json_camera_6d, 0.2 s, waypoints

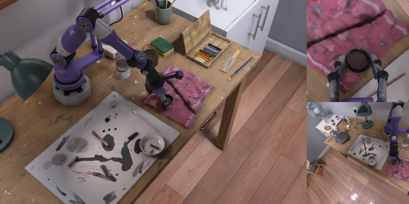R 51 -8 1389, 35 54 76, 19 76 -62, 48. Camera 1110, 0 -64 -77
{"arm": {"position": [0.051, -0.008, 1.389], "rotation": [0.917, -0.363, -0.167, 0.187, 0.760, -0.622], "gripper": 0.048}}

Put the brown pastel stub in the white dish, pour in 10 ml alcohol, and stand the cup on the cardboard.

{"arm": {"position": [0.036, 0.031, 1.317], "rotation": [0.935, -0.244, -0.258, 0.026, 0.770, -0.637], "gripper": 0.046}}
